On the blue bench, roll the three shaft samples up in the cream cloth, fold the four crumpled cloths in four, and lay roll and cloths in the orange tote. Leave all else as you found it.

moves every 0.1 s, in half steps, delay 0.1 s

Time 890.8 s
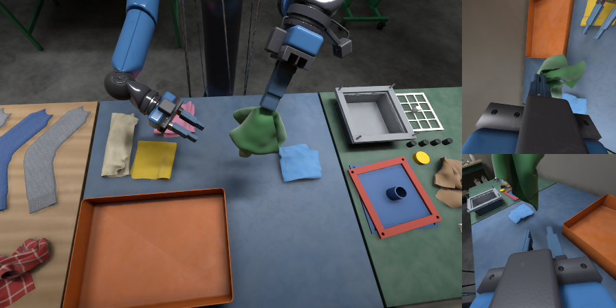C567 R488630318585536462459500409032e446591418 L523582308468572439501565576002e552590405

R545508484499494498500
R540508486
R530506490500496500500
R523506493500496500503
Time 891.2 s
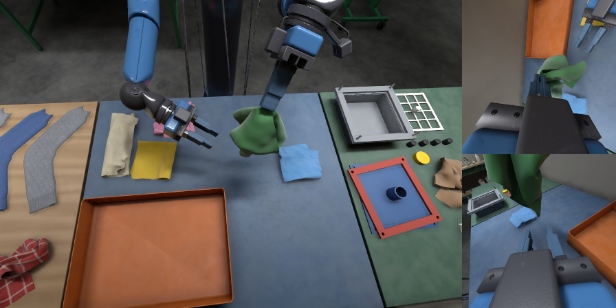C567 R498632314587535465463500407032e445591413 L523582308468572439501565576002e552590405

R517502493
R512502497
hold
R502500499
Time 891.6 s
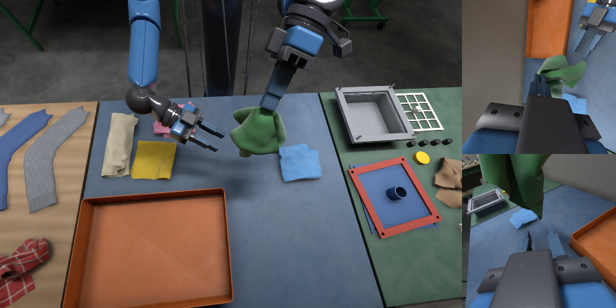C567 R501633313588535466464500407035e446591410 L523582308468572439501565576002e552590405

hold
hold
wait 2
L501498502502496499500
R501498502499502498500 L499498503502492499500
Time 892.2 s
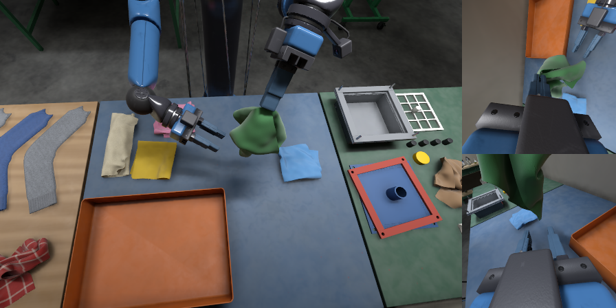C567 R501633313588535466464500407035e446591410 L523582308468573439501565576002e552590405

R501498502499504498500 L499500503500490500500
R501498504500506500500 L497500503500488500500
R501498504500510500500 L498498505500484500500
R501498504499510498500 L498498505500480500500
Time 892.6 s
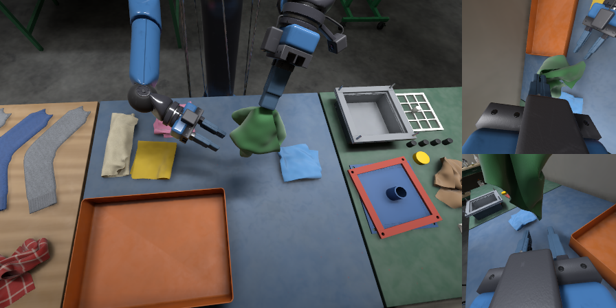C567 R502633314586534463461500408035e446591411 L522582308474573437495564576002e551591405

R503498503497510499500 L498500505498478501500
R503498503498510501500 L498500505500480500500
R503498503499510498500 L498500505500480500500
R501500504499512498500 L500500504500478500500
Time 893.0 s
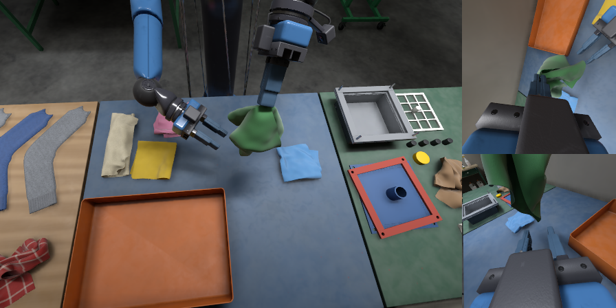C567 R502632314583533456454499411035e445591416 L522582309484573433483565574002e551591407

R501500504500512500500 L500500504500478500500
R504498505500510500500 L497500503500480500500
R504500505500510500500 L497500503500480500500
R504500505500512500500 L497500503500480500500
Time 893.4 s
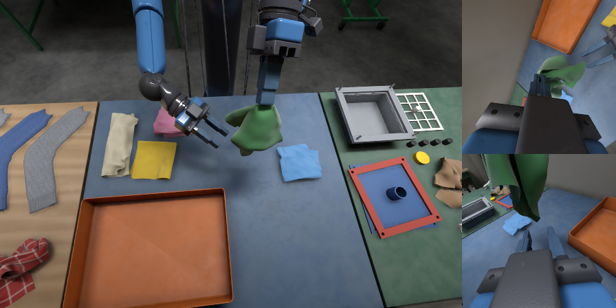C567 R503632315579533448445500416035e444591421 L521582310496572431470565570002e550591406

R504500505500512500500 L495498504500480500500
R502500506500510500500 L495498504500478500500
R502498506500510500500 L498500505500478500500
R504498505500512500500 L498500505500480500500
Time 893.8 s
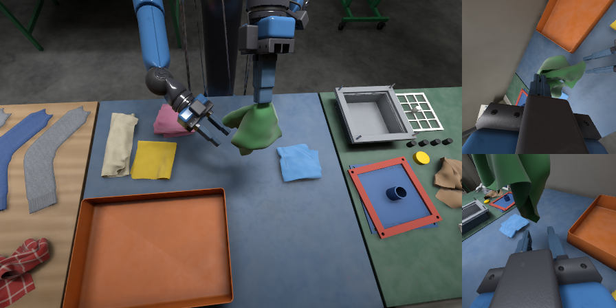C567 R503632316575533443439500420035e443590424 L521582311506572431460565565002e549590405

R504500505499512498500 L497500503501480502500
R506500504499510498500 L496498501501478502500
R505502502499510498500 L494500502500478500500
R505502502500510500500 L494500502500480500500
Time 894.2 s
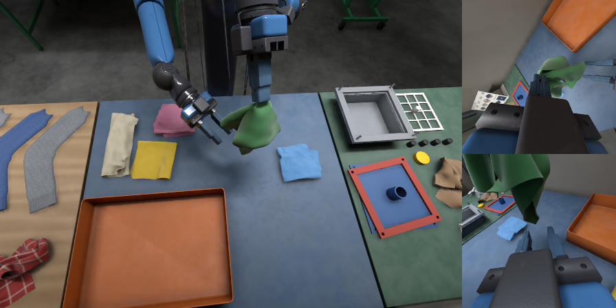C567 R505632317570532436433500426035e442590427 L520582312517573433450564558002e546590402

R505502502498510501500 L496500501500480500500
R507500501497510499500 L497498503500480500500
R505500502499510498500 L497500503500482500500
R505500502499508498500 L497500503500484500500
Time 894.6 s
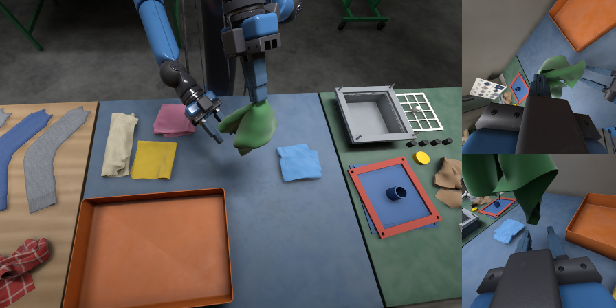C567 R506633317565531431427500431035e440590428 L519582312527572436442565549002e543589399

L496500501500488500500
R503500501500504500500 L498498501500492500500
hold
hold
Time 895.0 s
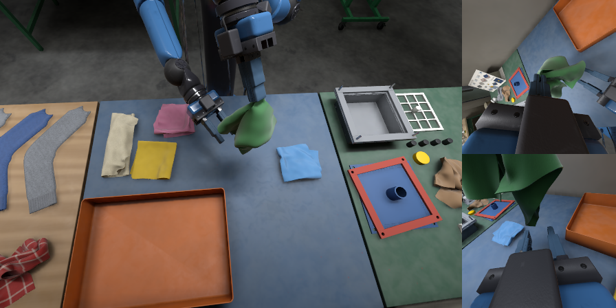C567 R507633317562531428425500434035e439589429 L519582312532572439438565544002e540589397

hold
hold
hold
hold
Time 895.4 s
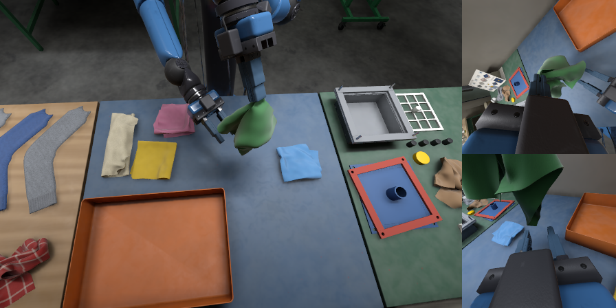C567 R507633317562531428425500434035e439589429 L519582313532572439438565545002e540589397

hold
hold
hold
hold
hold
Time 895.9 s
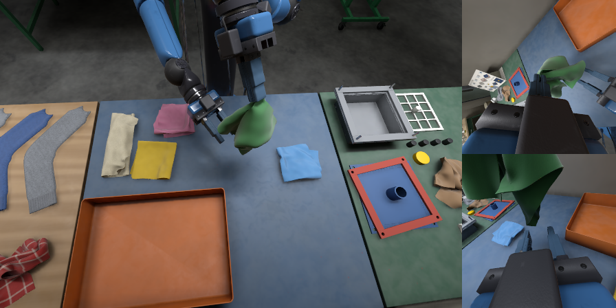C567 R507633317562531428425500434035e439589429 L519582313532572439438565545002e540589397

R500500500
hold
R500500500500498500500 L500500500500504500500
R500500500500496500500 L502500499500508500500
